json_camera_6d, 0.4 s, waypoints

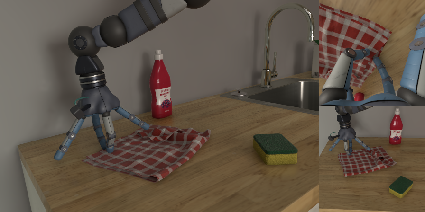R -130 97 669, 15 96 25, -52 -14 84, 18, tips 0 -17 147, 114 0 130, 0 17 147, -115 0 129. Base. Camera 276, -7 -96 -26
{"arm": {"position": [-0.130, 0.097, 0.669], "rotation": [-0.839, 0.255, -0.480, -0.524, -0.140, 0.840], "gripper": 0.018, "thumb": [0.000, -0.017, 0.147], "index": [0.114, 0.000, 0.130], "middle": [0.000, 0.017, 0.147], "ring": [-0.115, 0.000, 0.129]}, "base": [0.000, 0.000, 0.000]}

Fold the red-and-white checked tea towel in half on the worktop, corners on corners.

{"arm": {"position": [-0.108, 0.062, 0.679], "rotation": [-0.798, 0.243, -0.551, -0.592, -0.143, 0.793], "gripper": 0.018, "thumb": [0.000, -0.017, 0.146], "index": [0.114, 0.000, 0.130], "middle": [0.000, 0.017, 0.147], "ring": [-0.115, 0.000, 0.129]}, "base": [0.000, 0.000, 0.000]}
